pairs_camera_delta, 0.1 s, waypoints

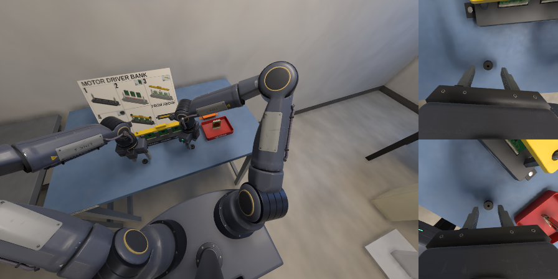R -90 18 708, 0 56 83, 42 -75 51, 44. L -318 86 660, 0 56 83, 98 -15 10, 59. Base. Camera 646, 0 -56 -83

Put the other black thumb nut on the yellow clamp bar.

R: position x=+1 y=+17 z=+25 rotation rx=+0.1 ry=-0.1 rz=+0.2 grip=-4 | L: position x=+1 y=+18 z=+26 rotation rx=+0.4 ry=+0.1 rz=-0.1 grip=-19 | base forward=+0 left=+0 turn_left=+0.0
